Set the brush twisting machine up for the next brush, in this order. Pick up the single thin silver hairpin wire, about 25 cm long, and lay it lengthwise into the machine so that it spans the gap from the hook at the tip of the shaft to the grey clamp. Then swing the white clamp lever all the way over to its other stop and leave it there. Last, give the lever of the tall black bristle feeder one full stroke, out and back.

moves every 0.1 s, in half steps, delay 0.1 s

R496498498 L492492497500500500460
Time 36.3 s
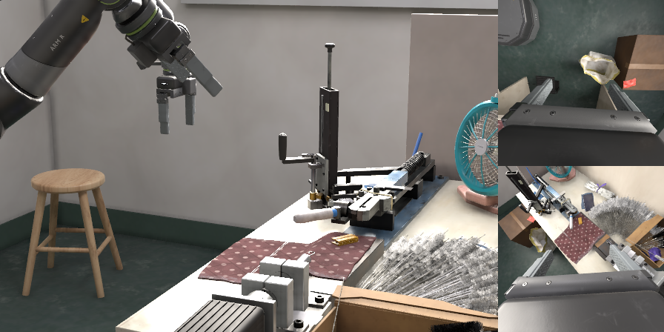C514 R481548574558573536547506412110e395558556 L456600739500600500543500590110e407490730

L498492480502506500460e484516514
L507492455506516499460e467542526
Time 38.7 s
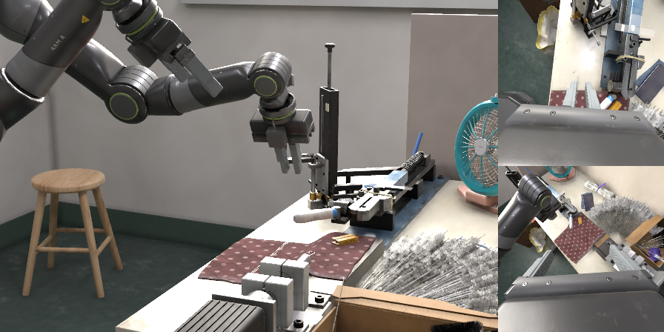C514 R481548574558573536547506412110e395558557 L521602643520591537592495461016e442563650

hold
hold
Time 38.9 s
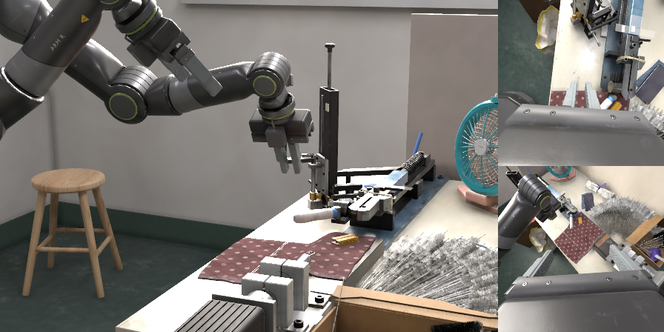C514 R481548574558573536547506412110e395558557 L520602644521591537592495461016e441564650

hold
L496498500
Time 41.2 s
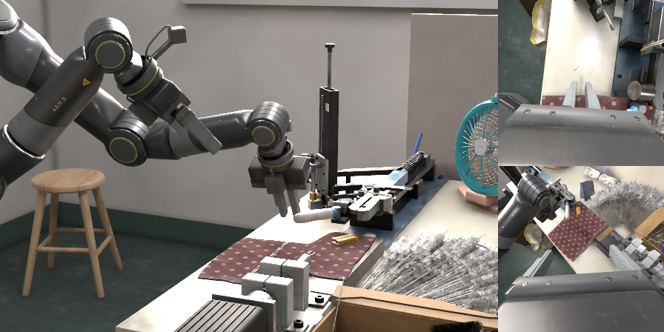C514 R480571574558573536547506412110e394580558 L520624644521591537592494461016e441585650

hold
L498508500
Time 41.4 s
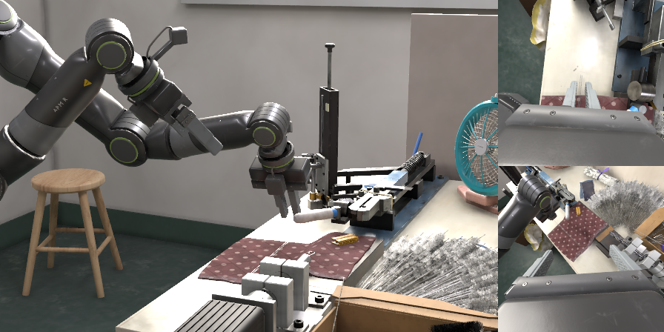C514 R481571574558573536547506412110e394580558 L520625644521591537592495461016e441585650

L500522500
L500532502
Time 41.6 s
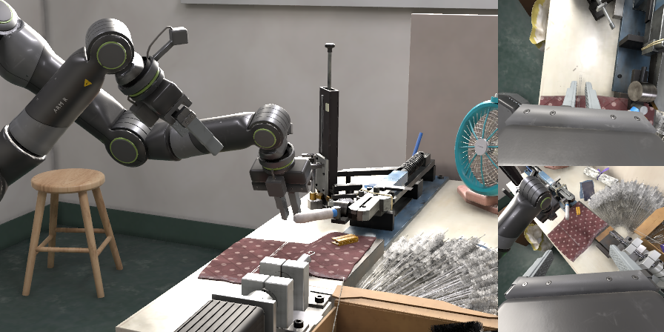C514 R481571574558573536547506412110e394580558 L520626644521591537592494461016e441585650

L502534500
L502532500
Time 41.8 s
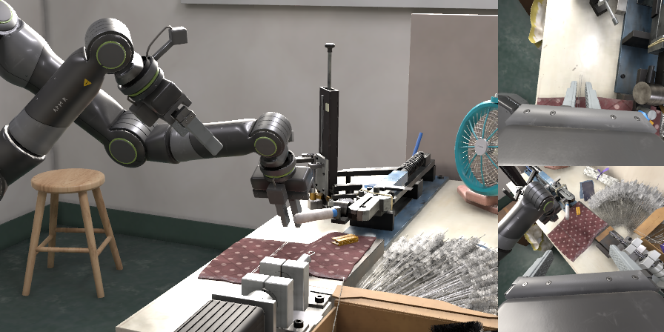C514 R481571574558573536547506412110e394580558 L521630644521591537592495461016e441585650

L500524500
L496514500
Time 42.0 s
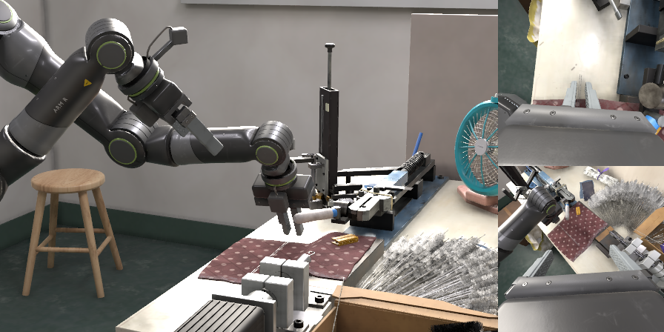C514 R481571574558573536547506412110e394580558 L522634644521591537592495461016e441585649

L494508501
hold
